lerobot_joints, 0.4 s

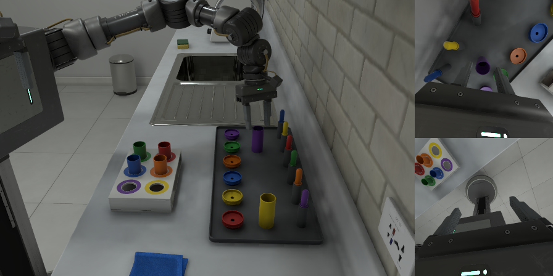R joints 146 22 -84 126 -74 57 -154, 296 -113 342, 0 0 -100, 0 -100 0, 110. L joints 112 39 -123 68 -66 26 77, 648 404 98, 15 -15 -98, -71 -71 0, 51. Torso joints 716. Base. Camera 909 -556 606, -35 80 -49, 92 40 -2
{"right_j1.pos": 145.6, "right_j2.pos": 22.0, "right_j3.pos": -83.6, "right_j4.pos": 126.2, "right_j5.pos": -73.6, "right_j6.pos": 56.7, "right_j7.pos": -153.7, "right_grip.pos": 100, "left_j1.pos": 111.6, "left_j2.pos": 38.9, "left_j3.pos": -122.7, "left_j4.pos": 68.1, "left_j5.pos": -66.1, "left_j6.pos": 25.7, "left_j7.pos": 76.7, "left_grip.pos": 46, "t1.pos": 716.3, "forward.pos": 0.0, "left.pos": 0.0, "turn_left.pos": 0.0}

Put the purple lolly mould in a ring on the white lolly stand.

{"right_j1.pos": 145.6, "right_j2.pos": 22.1, "right_j3.pos": -83.6, "right_j4.pos": 126.3, "right_j5.pos": -73.6, "right_j6.pos": 56.7, "right_j7.pos": -153.7, "right_grip.pos": 100, "left_j1.pos": 108.5, "left_j2.pos": 39.5, "left_j3.pos": -122.0, "left_j4.pos": 68.5, "left_j5.pos": -63.9, "left_j6.pos": 23.6, "left_j7.pos": 77.1, "left_grip.pos": 28, "t1.pos": 716.3, "forward.pos": -0.1, "left.pos": 0.0, "turn_left.pos": 0.0}
